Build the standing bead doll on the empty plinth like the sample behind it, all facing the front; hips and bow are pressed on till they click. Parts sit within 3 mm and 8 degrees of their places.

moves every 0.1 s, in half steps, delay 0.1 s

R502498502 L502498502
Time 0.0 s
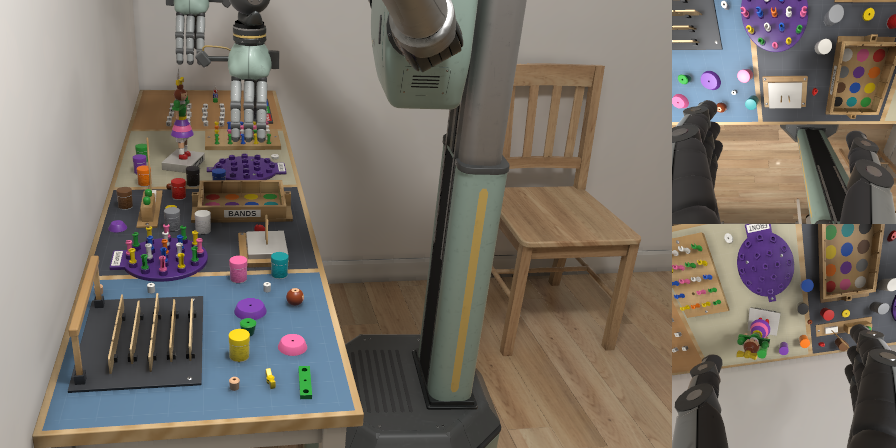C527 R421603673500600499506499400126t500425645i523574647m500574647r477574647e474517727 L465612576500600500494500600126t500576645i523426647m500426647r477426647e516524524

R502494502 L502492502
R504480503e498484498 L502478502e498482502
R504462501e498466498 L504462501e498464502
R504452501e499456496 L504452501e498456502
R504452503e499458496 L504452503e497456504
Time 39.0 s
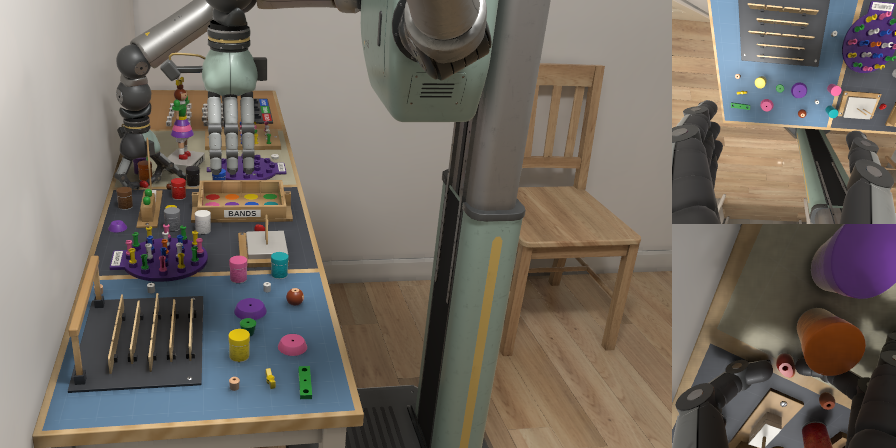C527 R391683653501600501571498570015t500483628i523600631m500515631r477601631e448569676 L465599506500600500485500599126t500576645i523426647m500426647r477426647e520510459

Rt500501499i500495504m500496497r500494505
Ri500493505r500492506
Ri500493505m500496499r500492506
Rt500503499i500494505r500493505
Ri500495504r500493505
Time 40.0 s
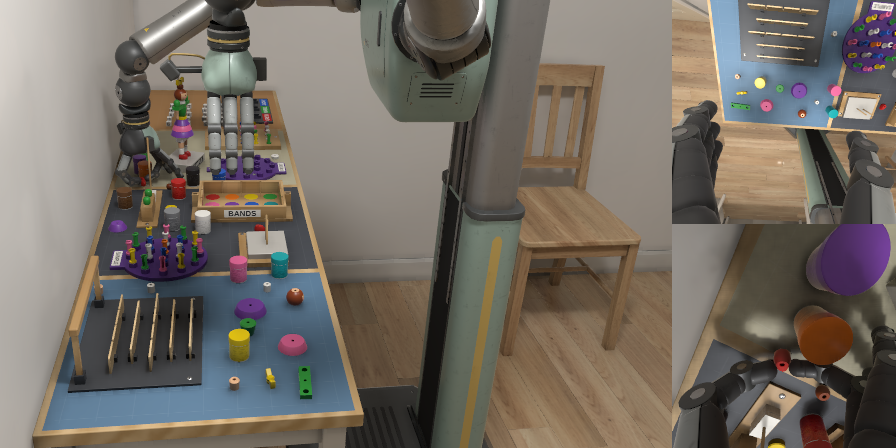C527 R391677653502600502571497570010t500485628i523589640m500512629r477587640e449564678 L465599506501600500485500599126t500576645i523426647m500426647r477426647e520510459

R504384503i500495503m500497500
R506382501t500502500i500500499m500498500r500498501
R514394488t500502499i500501499m500497499r500501499
R530414474500498500500i500500499m500496498
R555434453500496500500t500503499i500497501r500499500
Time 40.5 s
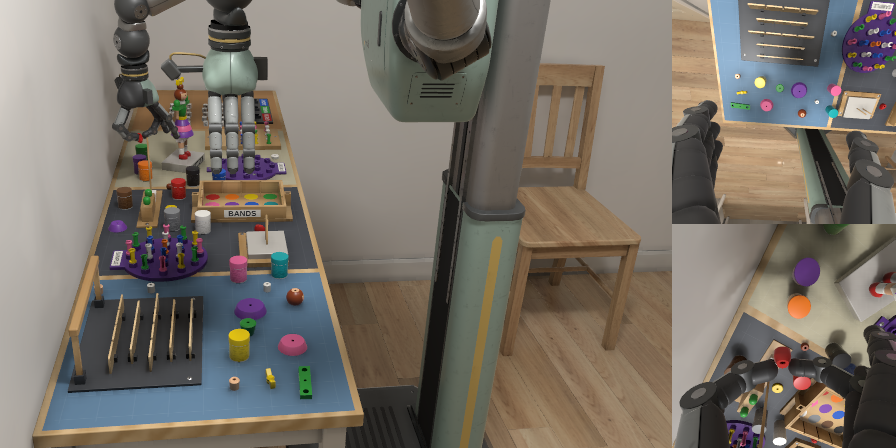C527 R393647652501600501571498570009t500485628i523585642m500512630r477583643e453547686 L465599506500600500485500599126t500576645i523426647m500426647r477426647e520510459

R576450432498496500500i500497502m500495498r500498501e513468512
R587472421498496502500t500504499e508466501
R595486412498494502500i500498501r500498501e499476490
R597500410498494502500e492494485
R597508408498494502500t500502499i500501500m500496498r500501500e485500476
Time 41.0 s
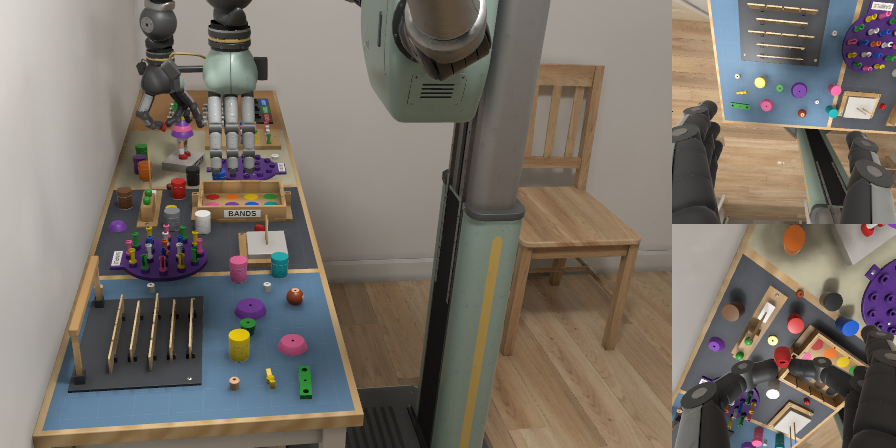C527 R418638629499600500568501574009t500486629i523581644m500512630r477581643e455540687 L465599506500600500485500599126t500576645i523426647m500426647r477426647e520510459

R597516410498494500500i500504498r500504498
R595518412498494500500i500507497m500497498r500507497
R594522414496494501500i500507496r500507496
R594526414496494501500t500501499i500507495m500498499r500508495
R594530414498496502500i500506496r500506496e466520411
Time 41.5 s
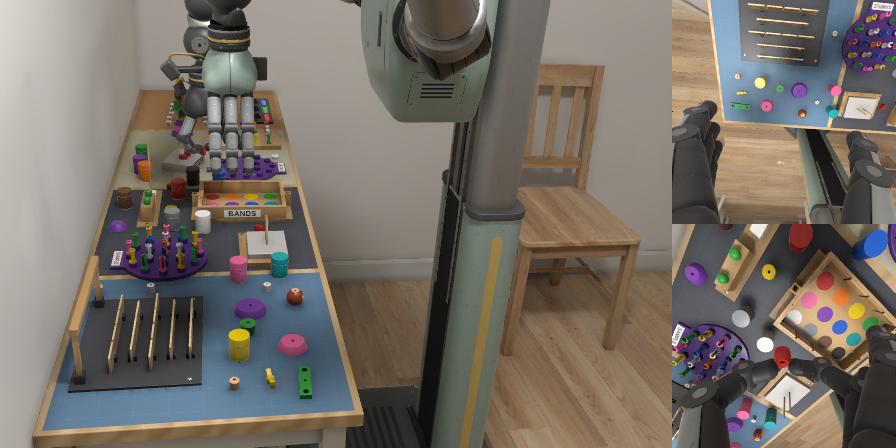C527 R444644604497600498563504577009t500486629i523589640m500512630r477588640e447544672 L465599506500600500485500599126t500576645i523426647m500426647r477426647e520510459

R592532414498496502500i500506496r500506496e470522397
R592536414496494501500e477530390
R590540419496494501500t500502499m500497498
R581540426498496502500i500499500r500500499
R569538439498496502500r500499501
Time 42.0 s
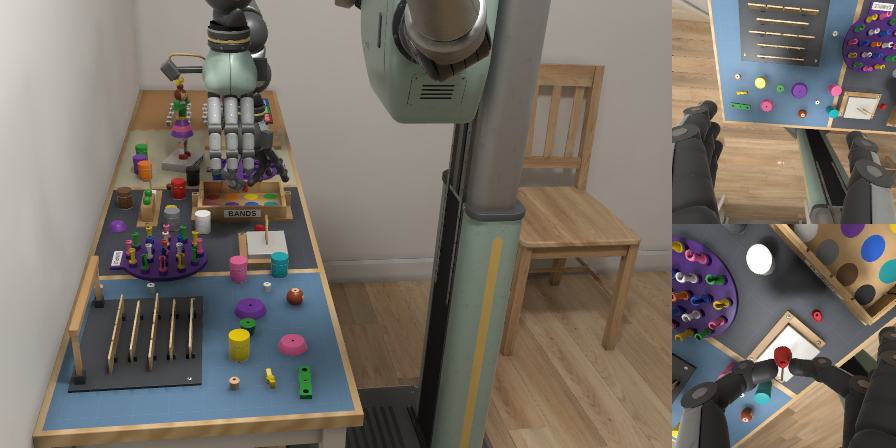C527 R466654583496600496560506580009t500485629i523594636m500512630r477594636e441552642 L465599505500600500485500599126t500576645i523426647m500426647r477426647e520511459

R548532460i500498501
R527526477498498500500r500499501
R513514492i500499501r500498501
hold
hold
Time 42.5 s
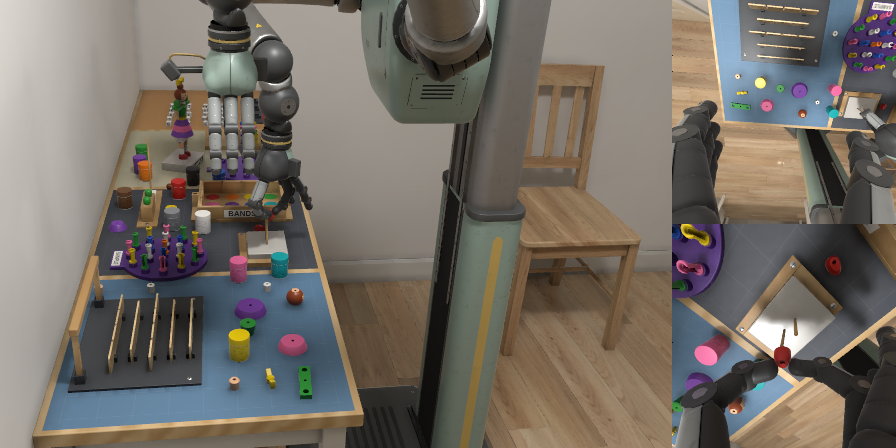C527 R475661574495600495558507581009t500485629i523592637m500512630r477592638e442558632 L465599506500600500485500599126t500576645i523426647m500426647r477426647e520510459

hold
hold
Ri500499501r500499501
hold
R499500504
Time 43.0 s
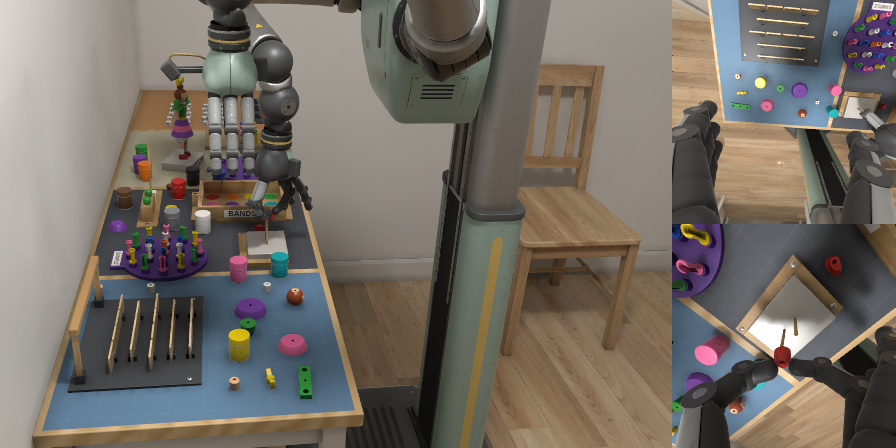C527 R475661574496600495558507581009t500485629i523591638m500512630r477591638e442558632 L465599505500600500485500599126t500576645i523426647m500426647r477426647e520511459

hold
hold
hold
R502496502495496491500
R502494502490492483500
R499494504485488476500
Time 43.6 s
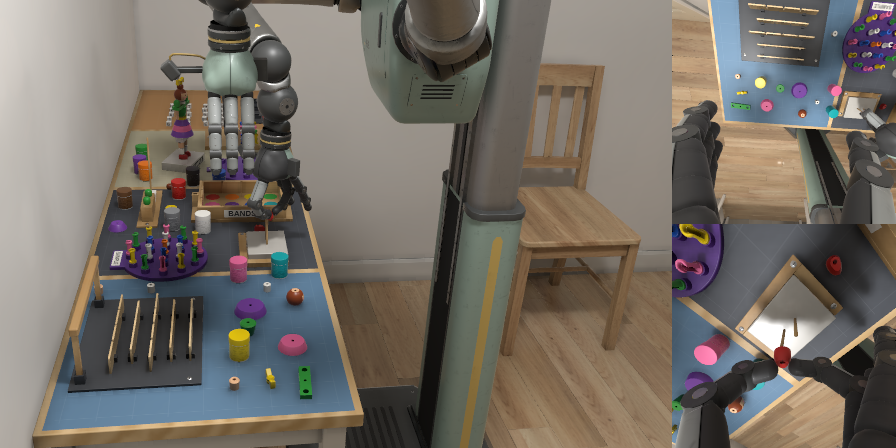C527 R475660574500600493557506582009t500485629i523591638m500512630r477591638e441559639 L465599505500600500485500599126t500576645i523426647m500426647r477426647e520511459

R499494504484486472500
R497496504484484470500
R498498502484484468500
R500498502486486472500
R500498502489490478500
